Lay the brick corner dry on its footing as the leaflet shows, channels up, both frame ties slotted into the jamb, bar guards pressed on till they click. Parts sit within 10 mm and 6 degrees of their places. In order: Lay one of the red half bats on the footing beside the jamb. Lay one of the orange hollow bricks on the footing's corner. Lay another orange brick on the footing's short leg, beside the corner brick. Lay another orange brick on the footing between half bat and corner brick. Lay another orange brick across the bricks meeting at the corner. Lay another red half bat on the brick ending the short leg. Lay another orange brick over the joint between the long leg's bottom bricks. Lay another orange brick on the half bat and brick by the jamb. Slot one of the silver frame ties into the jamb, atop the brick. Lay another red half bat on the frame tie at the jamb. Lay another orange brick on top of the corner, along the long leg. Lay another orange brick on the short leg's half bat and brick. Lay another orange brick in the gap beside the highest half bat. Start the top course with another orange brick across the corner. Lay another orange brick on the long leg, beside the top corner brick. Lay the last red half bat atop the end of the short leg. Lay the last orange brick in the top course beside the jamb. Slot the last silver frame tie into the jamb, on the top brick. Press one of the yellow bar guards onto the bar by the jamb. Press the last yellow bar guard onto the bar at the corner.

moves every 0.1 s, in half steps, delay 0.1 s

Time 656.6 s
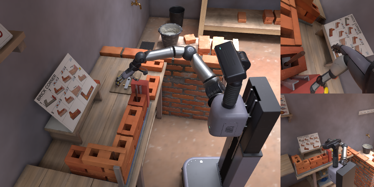C546 R465767532495600503405496469080t513472591i517607592m503608593r490608590e563727546

B498519447
B498516455
B498513463
B499510472
B499507480
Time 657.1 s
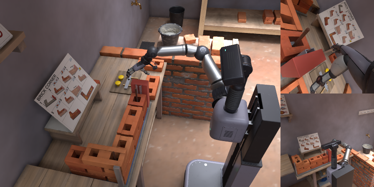C546 R480767545496600504401496484080t513472591i517607592m503608593r490608590e578727544

B499503489
hold
hold
hold
hold
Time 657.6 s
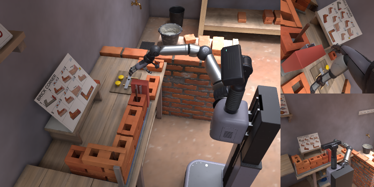C546 R482767547496600504401496486080t513472591i517607592m503608593r490608590e580727544

hold
hold
hold
R509512512498504500500
R517526527494510500500
R531550550488518499500
